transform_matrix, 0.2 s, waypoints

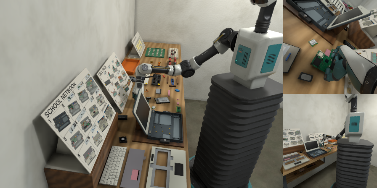R 509 -365 8, 1 0 -100, 49 87 0, 27, tips 16 18 107, 16 76 108, 6 43 74, -10 40 66, -22 39 60. Base. Camera 1017 807 810, -35 -79 -50, -92 38 3
matrix: -0.871 0.492 0.006 0.509 0.492 0.871 -0.003 -0.365 -0.007 0.001 -1.000 0.008; gripper: 0.027; thumb: 0.016 0.018 0.107; index: 0.016 0.076 0.108; middle: 0.006 0.043 0.074; ring: -0.010 0.040 0.066; little: -0.022 0.039 0.060
base: 0.000 0.000 0.000

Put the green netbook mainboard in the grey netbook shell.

matrix: -0.871 0.492 0.006 0.509 0.492 0.871 -0.003 -0.365 -0.007 0.000 -1.000 0.004; ring: -0.010 0.040 0.065; little: -0.021 0.039 0.060
